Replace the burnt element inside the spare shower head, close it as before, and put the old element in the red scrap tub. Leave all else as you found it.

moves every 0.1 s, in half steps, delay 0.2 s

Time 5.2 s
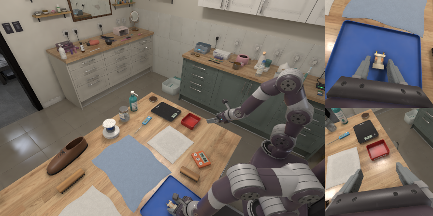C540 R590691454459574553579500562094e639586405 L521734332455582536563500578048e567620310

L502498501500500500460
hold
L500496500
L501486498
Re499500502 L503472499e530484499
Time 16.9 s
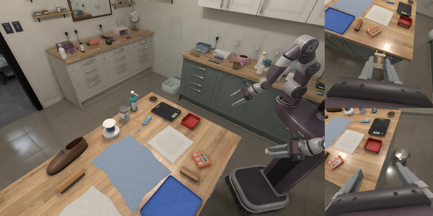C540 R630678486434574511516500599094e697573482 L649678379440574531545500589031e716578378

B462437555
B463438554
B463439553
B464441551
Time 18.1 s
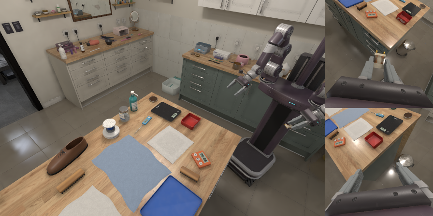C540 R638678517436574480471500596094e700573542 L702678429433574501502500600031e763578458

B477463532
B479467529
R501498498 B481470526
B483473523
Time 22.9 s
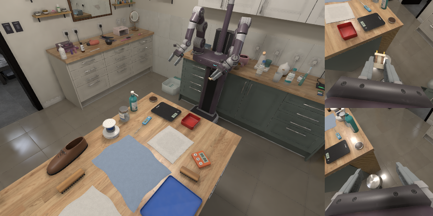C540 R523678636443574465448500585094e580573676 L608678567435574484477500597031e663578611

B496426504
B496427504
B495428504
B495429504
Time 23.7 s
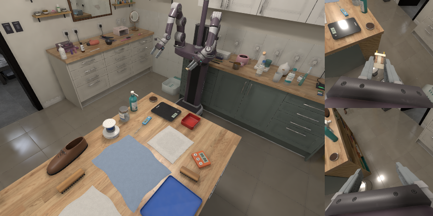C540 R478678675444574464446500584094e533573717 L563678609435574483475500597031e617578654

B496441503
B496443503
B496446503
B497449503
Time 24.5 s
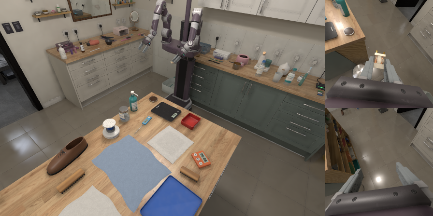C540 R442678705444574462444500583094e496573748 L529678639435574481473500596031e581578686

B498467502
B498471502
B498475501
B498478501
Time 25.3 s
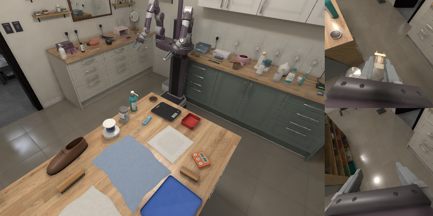C540 R424678719445574462444500583094e476573764 L511678655436574481472500596031e562578703

hold
hold
hold
hold
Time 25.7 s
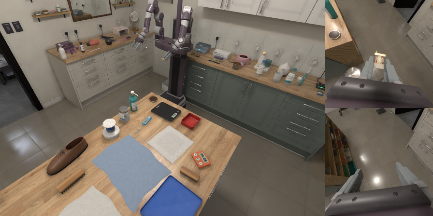C540 R422678720445574462444500583094e474573765 L510678656436574481472500596031e560578705

hold
hold
B502499501
B507498501
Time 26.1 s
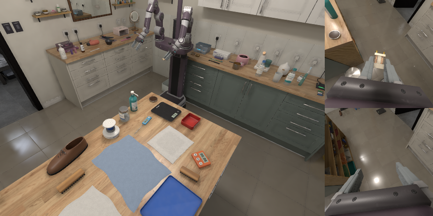C540 R423678720445574462444500583094e474573765 L510678656435574481472500596031e560578704

B512496502
B516495503
B521493505
B526492506
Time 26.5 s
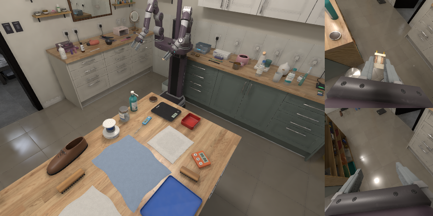C540 R420678718445574462443500582094e472573764 L508678654435574481472500596031e558578703

B530490507
B534489507
B538488508
B542487509
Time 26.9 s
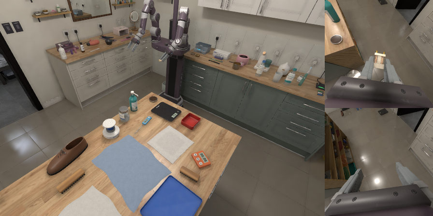C540 R411678708445574461442500581094e463573756 L501678646436574479470500595031e550578697

B546485510
B550484511
B553483511
B557482512
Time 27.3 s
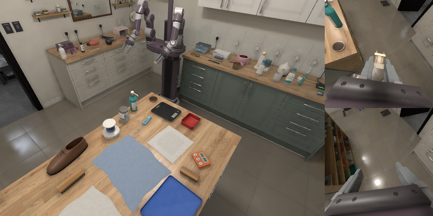C540 R398678693447574459440500580094e448573743 L488678633436574478467500594031e537578686

B560481513
B561481513
B564480514
B566480514
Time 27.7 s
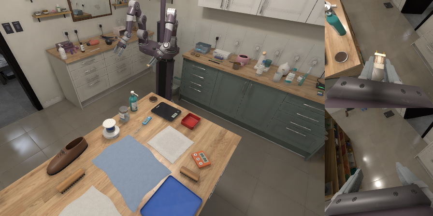C540 R379678672448574457437500577094e429573724 L473678615437574475464500593031e520578671

B569479515
B570478515
B571477515
B571477515
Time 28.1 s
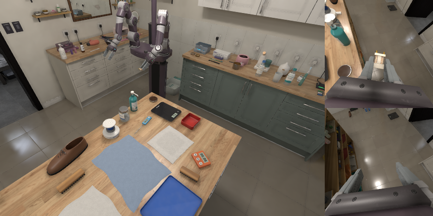C540 R360678647450574455433500575094e408573701 L456678594438574473460500591031e501578652

B572478516
B572478516
B572478515
B572477515
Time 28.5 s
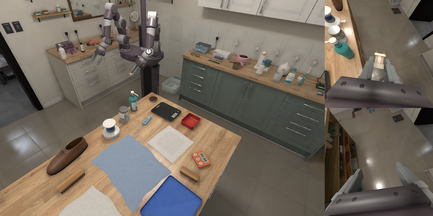C540 R340678619452574453430500571094e385573676 L438678571440574470455500590031e480578630

B571478515
B570478515
B569478515
B567479515
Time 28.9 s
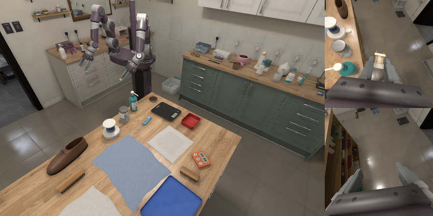C540 R321678590454574451427500568094e364573649 L421678547441574467451500587031e461578608

B565480514
B562481513
B560481513
B558482513
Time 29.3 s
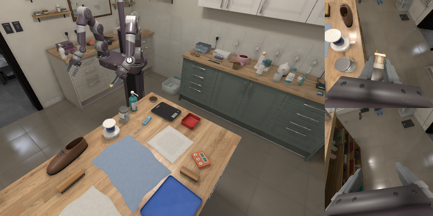C540 R305678562457574449424500565094e345573623 L407678524443574465448500585031e444578586

B554483512
B551484511
B548484510
B544486509
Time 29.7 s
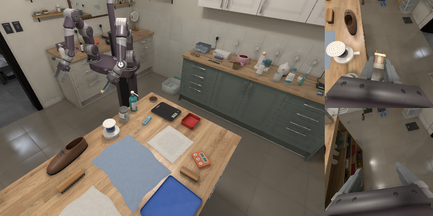C540 R293678539459574447422500562094e330573600 L396678504444574463445500583031e430578567

B540487508
B535489508
B531490507
B527491506
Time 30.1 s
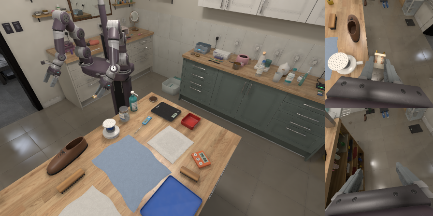C540 R284678520460574446420500560094e319573582 L388678488445574461442500582031e420578552

B522493505
B517495504
B513496502
B509497501
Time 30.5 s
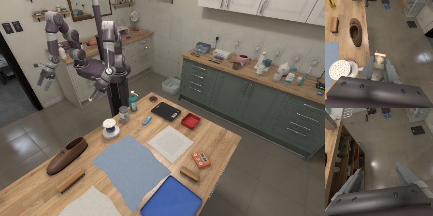C540 R279678509461574445419500558094e312573571 L383678479446574460441500581031e414578543

hold
hold
hold
hold
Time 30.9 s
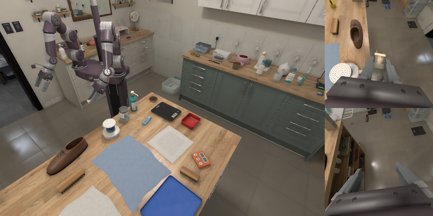C540 R277678506461574445419500558094e310573567 L382678476446574460441500581031e412578539

hold
hold
L519504500500498500500
L544508500503494499500
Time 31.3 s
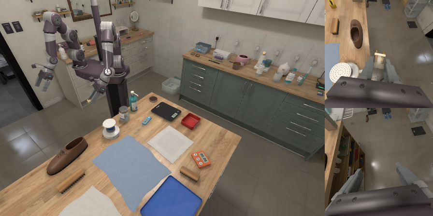C540 R278678507461574445419500558094e310573567 L382678476446574460441500581031e412578539

L577516496503490497500
L604524492503488497500
L616528492505486497500
L621530491506484496500
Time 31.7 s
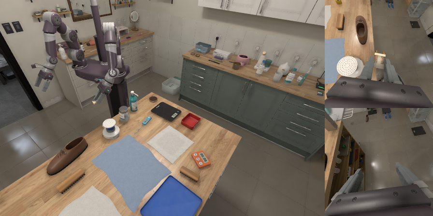C540 R277678507461574445419500558094e310573567 L394680476448575459437499578031e415579538

L623530490504482495500
L621528491504484495500
L618528493504484495500
L621528491504482495500
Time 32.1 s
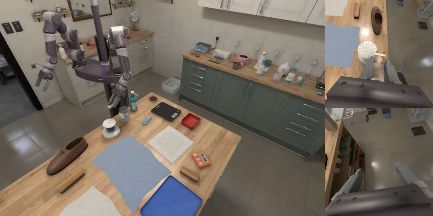C540 R278678507461574445419500558094e310573567 L420687473454577456429498570031e427583532

L623528492504482495500
L623528492504484495500
L621528491501484496500
L621528491501482496500
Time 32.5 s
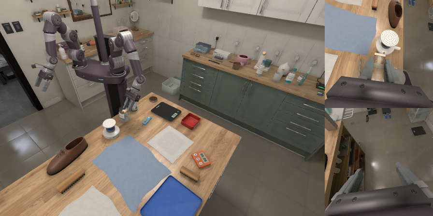C540 R278678507461574445419500558094e310573567 L445693472461579453421497561031e441589529

L621528491501482496500
L617528490501484496500
L602538491501484496500
L584552494501482496500
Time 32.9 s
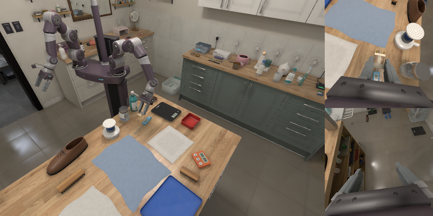C540 R278678507461574445419500558094e310573567 L471700469468581450414498552031e455598527

L563564495499482496500
L546572496499482496500
L537578497499484496500
L532576498501486498500
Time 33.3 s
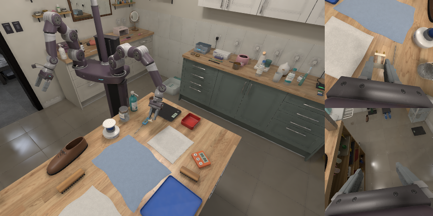C540 R278678507461574445419500558094e310573567 L488712468475582448409499541031e465611526

L521568499501490498500
L511558499499494497500
L502544501
L499532502
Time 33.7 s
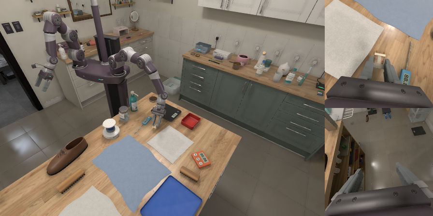C540 R278678507461574445419500558094e310573567 L494728468480582447406499534031e470624524

L499518502
L497510501
L497504501
hold
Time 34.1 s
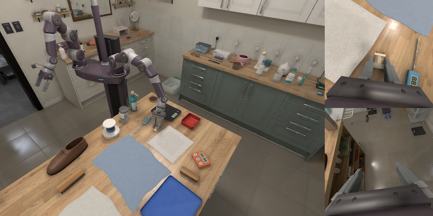C540 R278678507461574445419500558094e310573567 L494735468481582446406500533031e471631523

hold
hold
hold
L497496501
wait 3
L499498502500500500540
L499498502500500500540
L497496501500500500540
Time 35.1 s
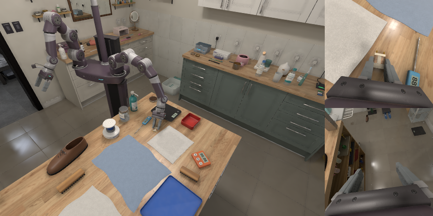C540 R278678507461574445419500558094e310573567 L494735467481582446406500533031e471632523

L497496501500500500517
hold
hold
R508502501503496499500 L499494504
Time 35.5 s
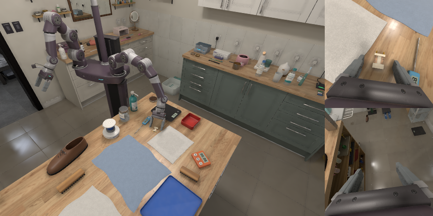C540 R278678507461574445419500558094e310573567 L494735467481582446406500533081e471632523

R525508494508490501500 L500484506
R551516485515478499500e517504493 L501468509
R583524477524466497500e522506484 L503448511
R604528471527456494500 L501438515
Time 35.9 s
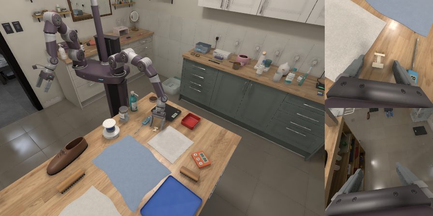C540 R282679505464576447416498554094e311573566 L494733468481582446406500533081e471630523

R614530468524452491500 L497434516
R614532466521452486500 L480444510500502500500
R614530466518454483500 L458454501500506500500
R612526467513456481500 L437466494502510501500
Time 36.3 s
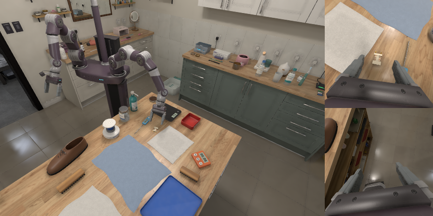C540 R304686499483587453403494524094e316574560 L494721471481582446405500533081e469620526

R605522469507458479500 L427474491502512501500
R602520472504460476500 L425478490500512500500
R608518472498458474500 L419478490500514500500
R614520468494456473500e514566488 L414478486500514500500e478484489
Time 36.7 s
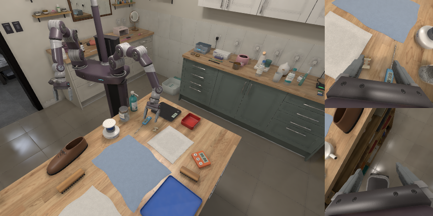C540 R327693492508591460400506493094e320582556 L481714469478583448408500539081e463611525

R617522465488458471500 L410478485501514503500
R617522463483460469500 L410476485502514501500
R615520464476462469500 L412476486500514500500
R614518466470464471500 L411476488499514502500
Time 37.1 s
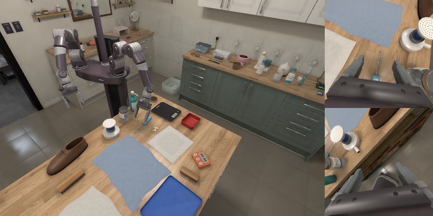C540 R352698485537585463410523464094e323596554 L463710466473583451412500548081e454604522

R612518465463466473500e524584478 L411476488499514502500e478488491
R613520463456470475500 L410476487499514502500
R608526460451476476500e533590469 L410476485500514500500e473488491
R595532462448480479500 L411476488499514502500
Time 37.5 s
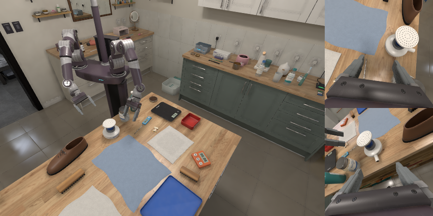C540 R376703477562567459428528436094e328613550 L444705463468583454418500557081e444598520

R575544464446488484500e533604471 L411476488497514501500e475490492
R554550471451496488500 L420478488497514501500
R530542480465500493500 L439484493499510502500
R514530490478502495500 L461488496499506502500
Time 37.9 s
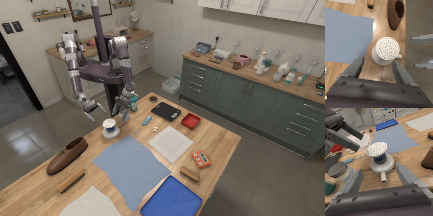C540 R396711468575541448440510421094e335634543 L426701459463582457424500565081e434594518

R506514496489502496500 L481492500
hold
hold
hold
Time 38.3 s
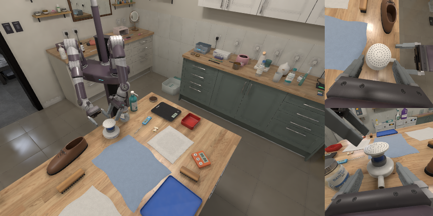C540 R399717465576531443440500420094e338647542 L419699458461582458426500567081e429592517

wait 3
R497496503
hold
hold
R501498503 L497498501500500500514
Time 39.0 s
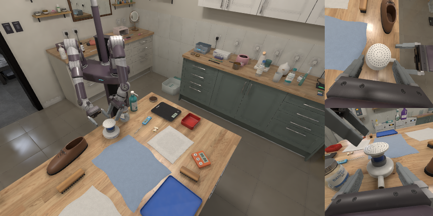C540 R399717465576531443440500420094e338647542 L419699458461582458426500567081e429592517

R508502496 L496504499
R516506490 L491512495
R528512480 L486522491501502498500
R539514471499502502500 L483530486
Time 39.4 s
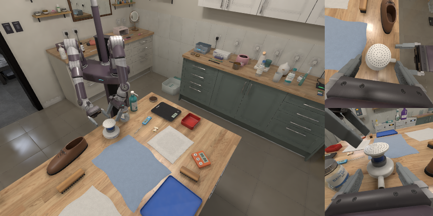C540 R400717465576531443440500420094e338648541 L419700458461582458426499567094e429593516

R541514471 L482532486
R538510473e527522475 L483528486e497516484
R535506476 L485524489
R532504479 L487522489
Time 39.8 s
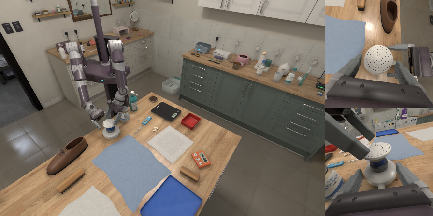C540 R407721459575531442439500420094e343654538 L416706455461582459427500568094e428597512

R522500484 L489516494
R514498490 L492508498
Re507500492 L496502501
hold
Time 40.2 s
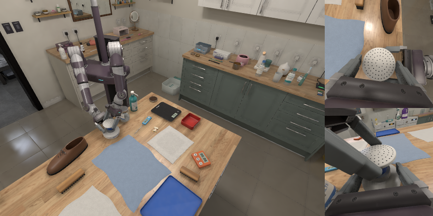C540 R414722454575531442439500421094e347658534 L413711452461582459427500568094e427602508

L499498502
hold
R499498502500500500460 L499498502498500499460
R499498502500500500460 L499498502498500499460
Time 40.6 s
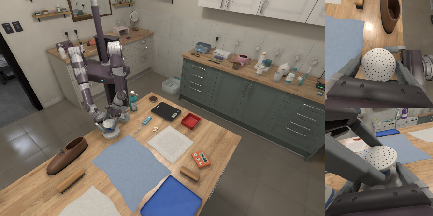C540 R415722453575531442439500421094e348658533 L413712452461582459427500568094e426602508

R499498504500500500460 L499496504500500500460
R499498504500500500460 L499496504500500500490
R499498504500500500490 L499496504500500500490
R499500502500500500490 L499496502500500500490
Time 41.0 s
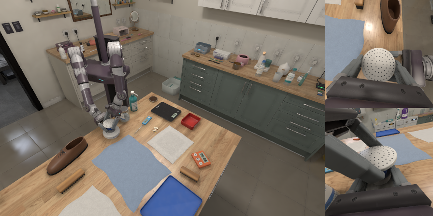C540 R415722453575532442439500421061e348658533 L413712452461582458427500568086e426602508

R499502502500500500490
R499506504 L497490503
R497512503 L497486503
R497516503500500500500 L497480503
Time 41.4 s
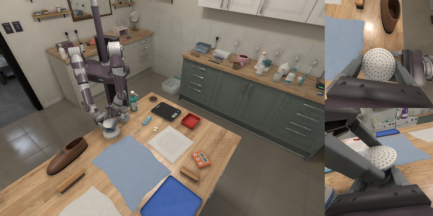C540 R415722453575531442439500421061e348658533 L413712452461582458427500568086e427603508

R497520503 L497472503
L499468504499502502500
R498518506503500503500 L503470499499500502500
R498516506 L516470482500496500500
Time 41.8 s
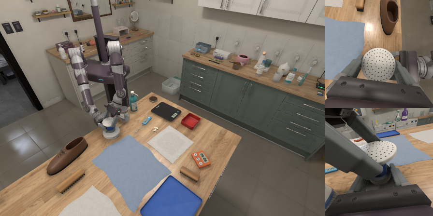C540 R415722453576529442439500420061e348660533 L412708452461582458427500568086e426600509

R498512506 L532478466500494500500
R498508506 L552496445500490500500
R498504506 L568512428500484500500
L572526423500482500500
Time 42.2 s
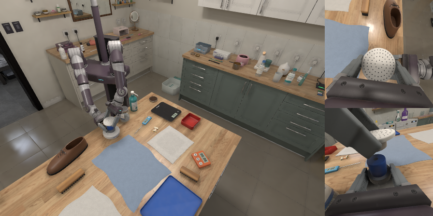C540 R415722453576529442439500420061e348660533 L418703447462582457425500566086e427597510

L568536428499482497500
R499502504 L559558437497482497500
L551578447496482499500
L542584455498484499500
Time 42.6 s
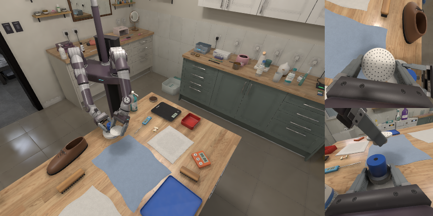C540 R415722453576530442439500421061e348658533 L432710431468582453417499556086e434608502

L535580463498484499500
L522564478
L511544491498494499500
L503526499
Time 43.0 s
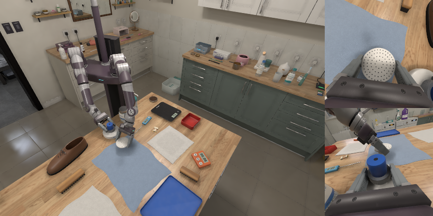C540 R415722453576530442439500421061e348658533 L441728422473582450412499547086e439627495

L499516502
L497506501498500499500
hold
hold
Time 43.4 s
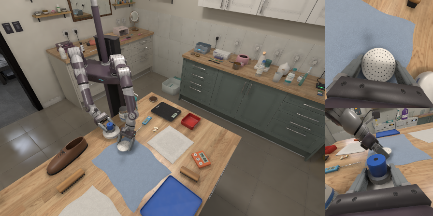C540 R415722453576530442439500421061e348658533 L442734421474582449411500546086e439635494

L499498504
hold
R499498502500500500500
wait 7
R499498504500500500510 L499498502500500500510
R499498504500500500509
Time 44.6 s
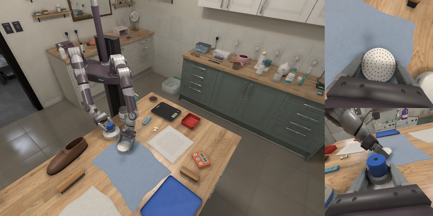C540 R415722453576530442439500420061e348658533 L442734421474582449411500546086e439635494

hold
hold
hold
R491496508 L499490508
R480496517 L503478516
